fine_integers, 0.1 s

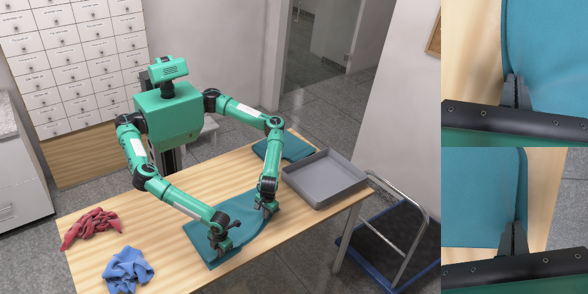R 785 -122 42, 0 0 -100, 98 22 0, 2. L 712 177 41, -1 0 -100, -98 -22 1, 2. Base. Camera 1590 -586 1369, -68 40 -62, 51 86 -1
78462,-12201,4247,19614,24513,69,219,71249,17742,4117,24504,-19645,-137,238,0,0,0

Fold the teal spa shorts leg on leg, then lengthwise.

78886,-12227,3328,19591,24486,101,116,71718,17750,3201,24517,-19649,-121,0,-7,0,0
